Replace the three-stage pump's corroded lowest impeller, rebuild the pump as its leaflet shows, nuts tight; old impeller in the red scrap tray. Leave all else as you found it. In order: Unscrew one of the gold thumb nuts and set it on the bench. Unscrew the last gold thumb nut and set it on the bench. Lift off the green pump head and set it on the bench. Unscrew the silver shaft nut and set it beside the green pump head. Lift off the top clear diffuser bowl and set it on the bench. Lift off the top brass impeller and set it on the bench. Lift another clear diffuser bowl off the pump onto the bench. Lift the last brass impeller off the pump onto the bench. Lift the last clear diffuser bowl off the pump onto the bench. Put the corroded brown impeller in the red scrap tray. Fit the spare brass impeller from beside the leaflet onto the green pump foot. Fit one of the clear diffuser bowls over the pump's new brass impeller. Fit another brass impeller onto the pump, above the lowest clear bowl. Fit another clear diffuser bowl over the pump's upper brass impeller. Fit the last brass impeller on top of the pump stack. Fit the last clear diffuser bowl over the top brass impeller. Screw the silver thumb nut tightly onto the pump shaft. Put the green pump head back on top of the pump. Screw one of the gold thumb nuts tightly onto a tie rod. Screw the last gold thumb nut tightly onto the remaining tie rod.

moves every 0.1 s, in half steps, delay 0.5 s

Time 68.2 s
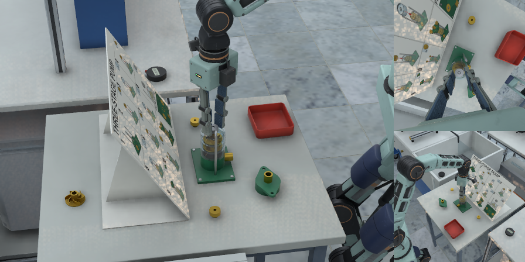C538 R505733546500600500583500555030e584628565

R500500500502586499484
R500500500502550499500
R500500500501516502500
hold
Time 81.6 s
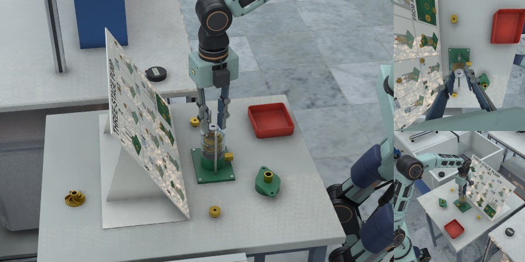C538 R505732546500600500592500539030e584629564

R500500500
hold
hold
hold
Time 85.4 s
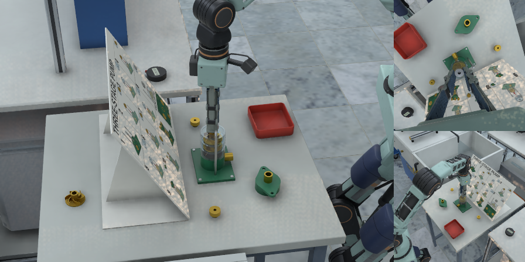C538 R504731546500600500488500401025e576631590

R552500412500528500500
R550514413500526500500
R545538420499528498500
R540564432499528498500
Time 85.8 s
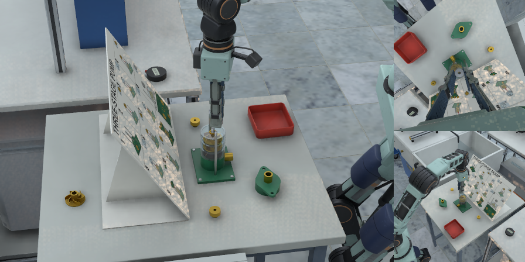C538 R509722539500600500479500402025e580628586

R527582450498528501500
R520592466498528501500
R513596479498526501500
R507592487498524501500
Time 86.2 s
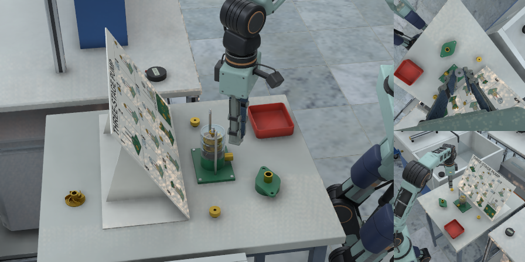C538 R520724520500600500459500409025e581628576

R503574494500520500500
R502558499500514500500
R500538500
R500522500
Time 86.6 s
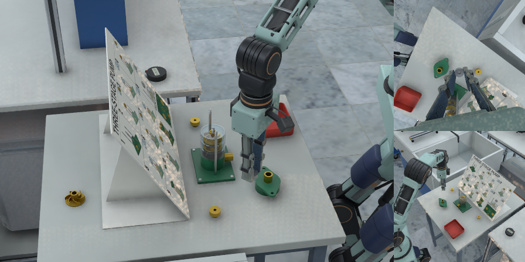C538 R526743510500600500440500420025e576633569

R500510500
R501504502500500500510
R500502500500500500508
hold
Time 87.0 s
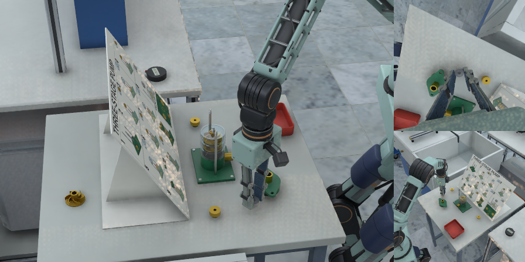C538 R526758508501600500430501428025e571638565

R500500500
hold
hold
hold
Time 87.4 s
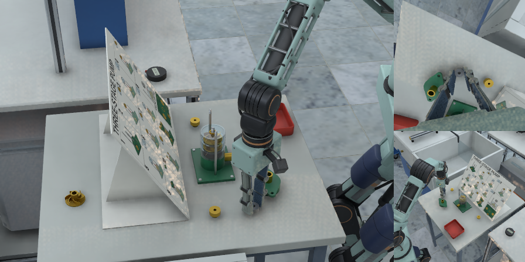C538 R526760509500600500430500428027e571639565

R498482501500504500500
R498462501500508500508
R497434504500516500500
R494414510500524500515
R488402520500528500500
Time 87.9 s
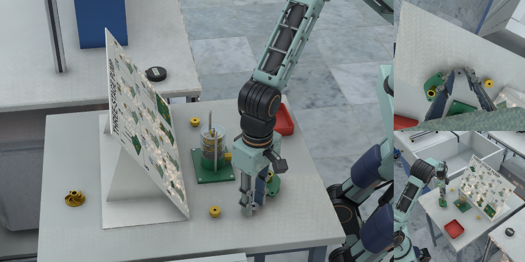C538 R526760508500600500430500428033e571639565

R482406533500528500506
R471420551500530500500
R461440565502530499508
R454464578501528497500
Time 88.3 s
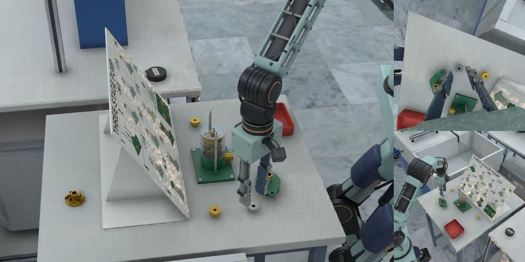C538 R526747510500600500422500437048e576633568

R449484586502530499508
R448500588500530500500
R451510585500528500505
R459520571500524500500
